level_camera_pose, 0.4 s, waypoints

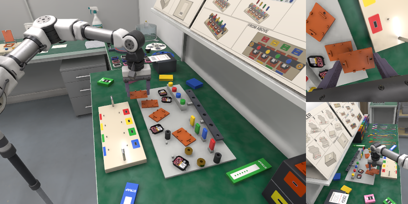R -71 440 665, 1 100 1, -99 1 -14, 73. Base. Camera 506, -1 59 80, 100 2 0
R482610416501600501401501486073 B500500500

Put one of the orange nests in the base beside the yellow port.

R463606384500600501404501473067
